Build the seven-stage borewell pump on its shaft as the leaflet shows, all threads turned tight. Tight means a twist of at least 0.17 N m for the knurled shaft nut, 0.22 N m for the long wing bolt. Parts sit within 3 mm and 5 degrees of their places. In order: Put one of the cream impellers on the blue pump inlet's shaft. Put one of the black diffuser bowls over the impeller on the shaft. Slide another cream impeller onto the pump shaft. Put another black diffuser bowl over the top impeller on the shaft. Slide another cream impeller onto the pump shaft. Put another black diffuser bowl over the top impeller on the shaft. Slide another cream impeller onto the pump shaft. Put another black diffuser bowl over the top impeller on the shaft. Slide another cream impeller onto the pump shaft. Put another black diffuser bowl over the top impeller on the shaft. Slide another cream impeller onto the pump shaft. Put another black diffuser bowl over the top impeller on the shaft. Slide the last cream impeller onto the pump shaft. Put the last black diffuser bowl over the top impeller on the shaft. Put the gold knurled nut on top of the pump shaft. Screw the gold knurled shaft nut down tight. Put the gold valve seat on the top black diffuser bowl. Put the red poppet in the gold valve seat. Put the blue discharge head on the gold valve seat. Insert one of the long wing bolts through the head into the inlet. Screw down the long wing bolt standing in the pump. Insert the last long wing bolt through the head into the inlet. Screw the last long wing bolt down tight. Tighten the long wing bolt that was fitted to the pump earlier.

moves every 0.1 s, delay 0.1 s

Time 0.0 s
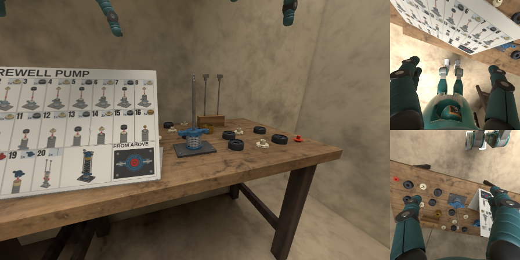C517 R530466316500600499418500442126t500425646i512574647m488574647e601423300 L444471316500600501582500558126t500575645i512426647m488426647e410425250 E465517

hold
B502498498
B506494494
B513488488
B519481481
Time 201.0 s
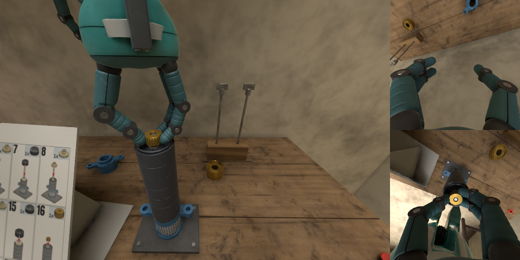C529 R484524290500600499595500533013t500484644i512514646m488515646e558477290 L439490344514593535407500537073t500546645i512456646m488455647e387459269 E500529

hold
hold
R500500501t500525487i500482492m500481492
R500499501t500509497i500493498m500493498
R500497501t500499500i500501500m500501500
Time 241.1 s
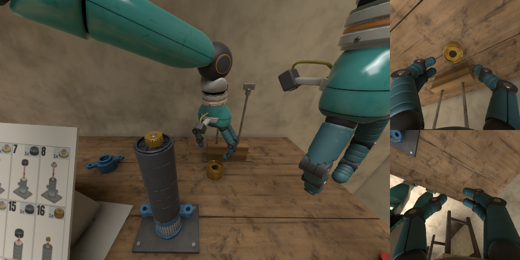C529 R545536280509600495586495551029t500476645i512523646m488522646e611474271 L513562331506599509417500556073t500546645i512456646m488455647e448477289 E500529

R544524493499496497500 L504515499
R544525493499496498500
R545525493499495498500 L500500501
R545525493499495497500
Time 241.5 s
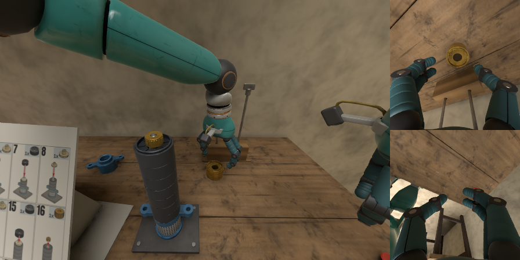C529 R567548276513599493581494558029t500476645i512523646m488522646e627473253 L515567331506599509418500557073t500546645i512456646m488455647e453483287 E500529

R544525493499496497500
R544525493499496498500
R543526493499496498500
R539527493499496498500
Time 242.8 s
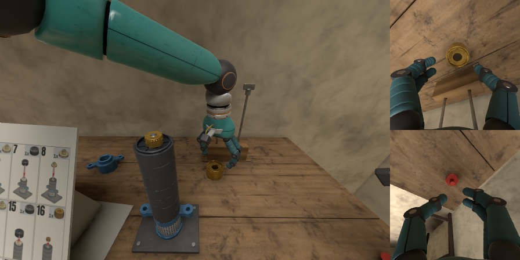C529 R595569272519598492575491566029t500476645i512523646m488522646e635473237 L515568331507599509418500557073t500546645i512456646m488455647e453483287 E500529

L496522503
L497524501
L499521500
L500516500
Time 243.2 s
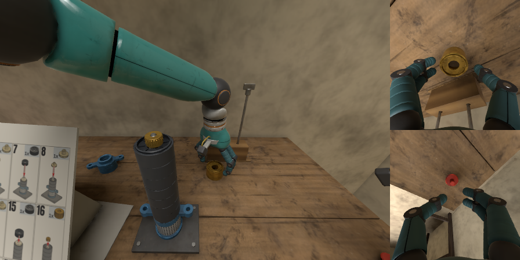C529 R595569272519598492575491566029t500476645i512523646m488522646e635473237 L514577331506599508418500557073t500546645i512456646m488455647e455489285 E500529

L500509500
L500503500
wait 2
Lt500496500i500504500m500504500
Lt500495500i500505500m500505500
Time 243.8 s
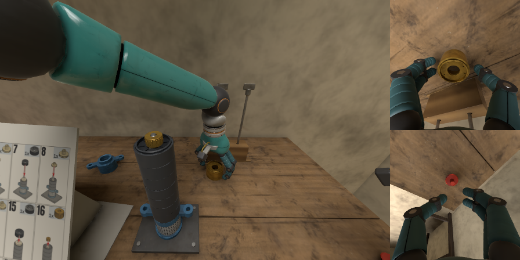C529 R595569272519598492575491566029t500476645i512523646m488522646e635473237 L514581331506599509418500557072t500545645i512457646m488456647e457492284 E500529

Li500505500m500505500
Lt500495500i500505500m500505500
Lt500495500i500505500m500505500
Lt500495500i500505500m500505500
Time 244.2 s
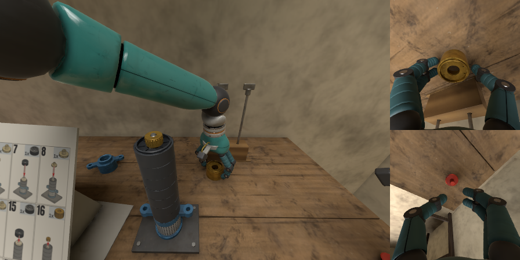C529 R595569272519598492575491566029t500476645i512523646m488522646e635473237 L514581331506599509418500557059t500539645i512463646m488462647e457492284 E500529

Lt500495500i500505500m500505500
Lt500495500i500505500m500505500
Lt500495500i500505500m500505500
Lt500497500i500502500m500503500
Lt500491498i500506499m500507499
Lt500485497i500511498m500511498
Lt500484496i500512497m500512497
Lt500483496i500513497m500513497
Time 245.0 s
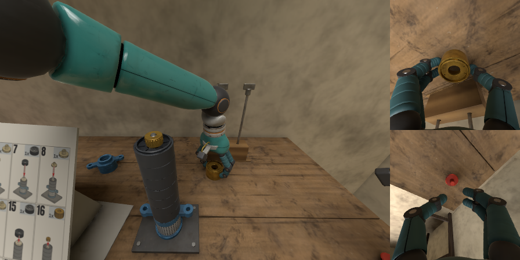C529 R595569272519598492575491566029t500476645i512523646m488522646e635473237 L514581332506599509418500557050t500533645i512467646m488466646e457492284 E500529

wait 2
L500488500e497488505
L499474499
L496461496
L493454490
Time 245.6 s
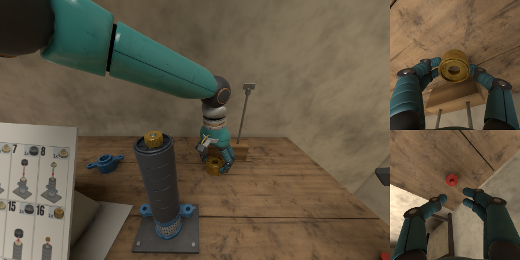C529 R595569272519598492575491566029t500476645i512523646m488522646e635473237 L513571331506599509418500557050t500533645i512467646m488466646e452484287 E500529

L491450487
L488451484e473464506
L487453482e474464504
L486453481
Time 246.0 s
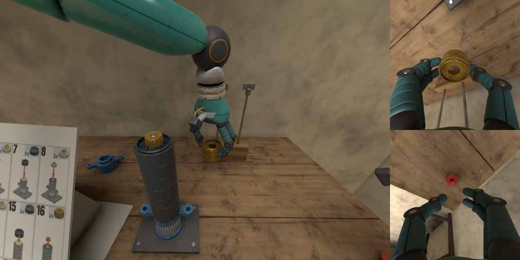C529 R595569272519598492575491566029t500476645i512523646m488522646e635473237 L508549324507599509418500557050t500533645i512467646m488466646e439469290 E500529

L485454480499500501500
L485453480
L484455478
L483457477e476470492
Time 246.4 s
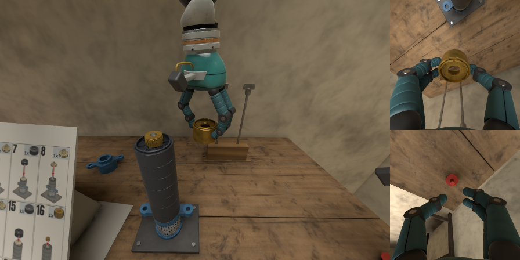C529 R595569272519598492575491566029t500476645i512523646m488522646e635473237 L502532316506599509418500557050t500533645i512467646m488466646e431459289 E500529

L481458475e476470490
L480460473e475473488
L479464471e474477487
L478469471e475479486
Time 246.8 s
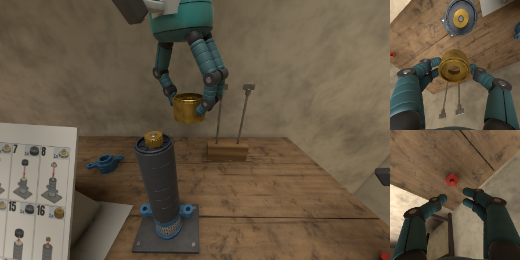C529 R595569272519598492575491566029t500476645i512523646m488522646e635473237 L494514304506599509418500557050t500533645i512467646m488466646e420446285 E500529

L482482477
L488493484
L494499492
hold
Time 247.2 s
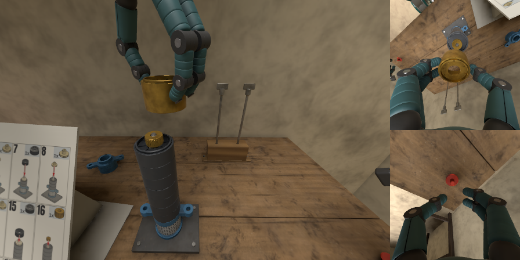C529 R595569272519598492575491566029t500476645i512523646m488522646e635473237 L487507295506599509418500557050t500533645i512467646m488466646e410440279 E500529

hold
hold
R497513500 L494503493
R495525500t500504499i500498500m500498500 L488508487
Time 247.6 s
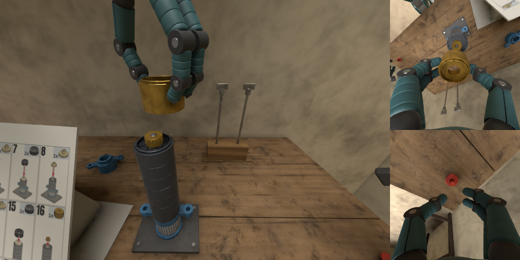C529 R595569272519598492575491566029t500476645i512523646m488522646e635473237 L487508295506599509418500557050t500533645i512467646m488466646e410440279 E500529

R496529499t500500501i500501500m500501500 L489514490
R498524501t500504499i500497499m500497499 L493518495
R500515500t500499500i500500501m500500501 L498518498
Rt500499500 L500515499
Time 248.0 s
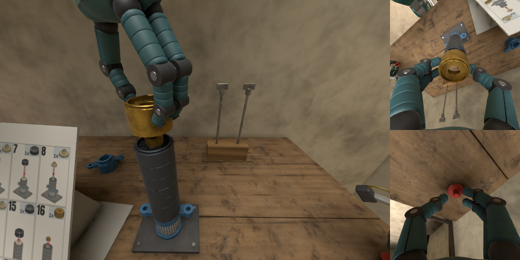C529 R594581272519598492575491566025t500479645i512521646m488521646e633482240 L483515291506599509418500557050t500533645i512467646m488466646e406444279 E500529

Ri500501501m500501501 L500511500
L500509500
L500508500
L500506500
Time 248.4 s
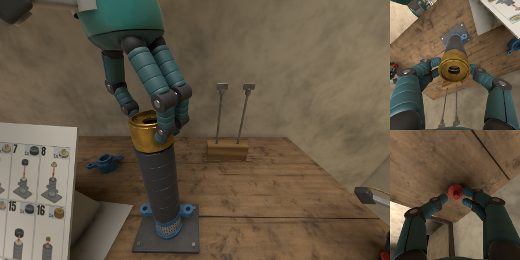C529 R594581272519598492575491566028t500477645i512522647m488522647e633482240 L483520291506599509418500557050t500533645i512467646m488466646e407447280 E500529

L500503500
hold
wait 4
R500499502
hold
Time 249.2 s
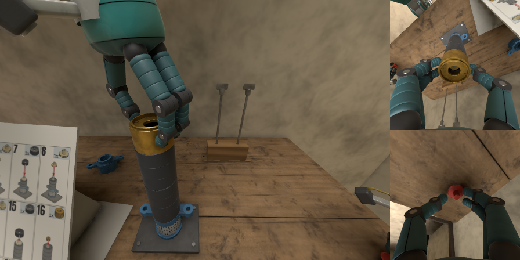C529 R594581272519598492575491566028t500477645i512522647m488522647e633482240 L483520291506599509418500557049t500534645i512467646m488467646e406447280 E500529

hold
hold
Rt500508500i500492499m500506500
Rt500512498i500489497
Rt500512497i500489497m500507500
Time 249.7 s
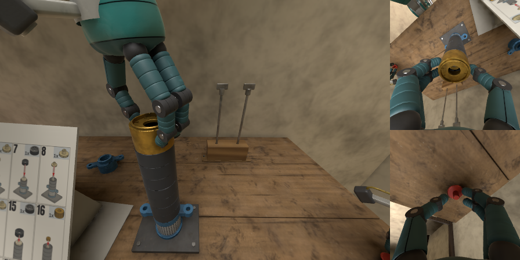C529 R594581272519598492575491566021t500483645i512516646m488526647e633482240 L483520291506599509418500557049t500534645i512467646m488467646e406447280 E500529

Rt500512496i500490496m500507499
Rt500511497i500490496
Rt500510498i500490496
Rt500510497
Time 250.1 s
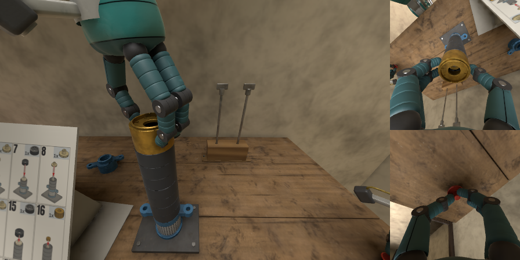C529 R594581272519598492575491566013t500492643i512512644m488532646e633482240 L483520291506599509418500557049t500534645i512467646m488467646e406447280 E500529

Rt500511496
Ri500489495
hold
hold
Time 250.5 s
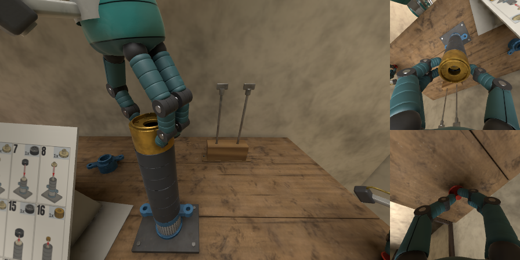C529 R594581272519598492575491566011t500494644i512513645m488533646e633482240 L483520291506599509418500557049t500534645i512467646m488467646e406447280 E500529

Lt500491498i500506499m500506499
R500498500 L500501500t500499500i500501500m500501500
R500487500e502489500 L500500500t500502500i500499500m500499500
R497474501500499500500e503481500 Lt500503500i500497500m500497500e500496499
R487464502500494500500 L499499500t500503500i500496500m500496500
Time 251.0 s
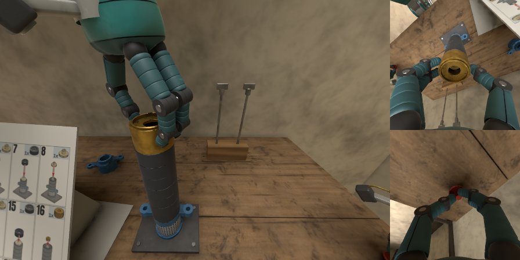C529 R594579272519598492575491566011t500494644i512513645m488533646e634480240 L483520291506599509418500557052t500535645i512466646m488465646e407447280 E500529

R477459504500490500500 Lt500508500i500492500m500492500
R468460506499487500500 Lt500509500i500491500m500492500
R464461508499486500500 L500501500
R461463507500486500500
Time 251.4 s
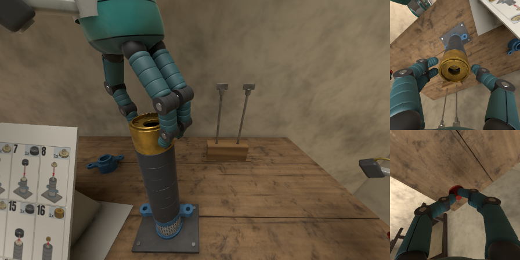C529 R582560274520598495563491577011t500494644i512513645m488533646e632473246 L483520291506599509418500557069t500544645i512458646m488458646e407446280 E500529

R461464507500486500500 L500499500t500501500
R460465508500486500500 L500492500
R460466508499486500500e476495534 L500485500
R459466508499486500500e472493536 L499482500
